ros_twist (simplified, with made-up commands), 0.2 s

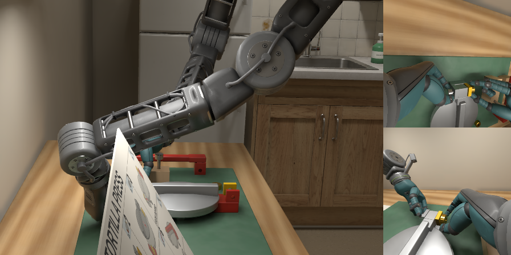R 390 -40 50, 28 61 -74, 95 -31 10, 13, tips 15 25 124, 15 63 126, 6 43 74, -10 40 66. L 420 37 47, -85 -43 -30, -39 12 91, 9, tips 15 -29 124, 16 -61 126, 6 -43 74, -10 -40 66. Base. Camera 742 1114 496, -38 -89 -25, -92 38 4

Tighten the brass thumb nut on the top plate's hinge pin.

right_twist: {linear: {x: 0.000, y: 0.000, z: 0.000}, angular: {x: 0.00, y: 0.00, z: 0.00}}
right_gripper: {position: 0.000}
right_thumb: {thumb_x: 0.010, thumb_y: 0.071, thumb_z: -0.012}
right_index: {index_x: 0.009, index_y: -0.030, index_z: -0.018}
right_middle: {middle_x: 0.001, middle_y: 0.000, middle_z: -0.011}
right_ring: {ring_x: 0.000, ring_y: 0.000, ring_z: -0.009}
left_twist: {linear: {x: 0.000, y: 0.000, z: 0.000}, angular: {x: 0.00, y: 0.00, z: 0.00}}
left_gripper: {position: 0.000}
left_thumb: {thumb_x: 0.000, thumb_y: -0.023, thumb_z: -0.002}
left_index: {index_x: -0.002, index_y: 0.008, index_z: -0.009}
left_middle: {middle_x: 0.000, middle_y: 0.000, middle_z: 0.000}
left_ring: {ring_x: 0.000, ring_y: 0.000, ring_z: 0.000}
cmd_vel: {linear: {x: 0.000, y: 0.000}, angular: {z: 0.00}}
